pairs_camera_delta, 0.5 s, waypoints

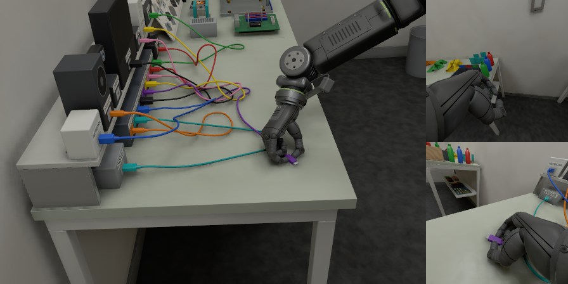R 156 41 858, 31 94 15, -86 34 -38, 3, tips 16 27 90, 16 48 91, 5 36 62, -8 34 55, -18 33 50. L 287 255 85, -19 47 86, 86 -34 38, 4, tips 15 -27 91, 15 -51 92, 6 -36 62, -8 -34 56, -18 -33 50. Base. Camera 1317, -6 -81 -58

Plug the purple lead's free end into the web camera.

R: position x=+0 y=-6 z=-4 rotation rx=+0.1 ry=+0.1 rz=-0.1 grip=-3 thumb thumb_x=+2 thumb_y=+25 thumb_z=-16 index index_x=+5 index_y=-23 index_z=-18 middle middle_x=+0 middle_y=+0 middle_z=-5 ring ring_x=+0 ring_y=+0 ring_z=-4 little little_x=+2 little_y=+0 little_z=-4 | L: position x=-1 y=-1 z=+0 | base forward=+0 left=+0 turn_left=+0.0
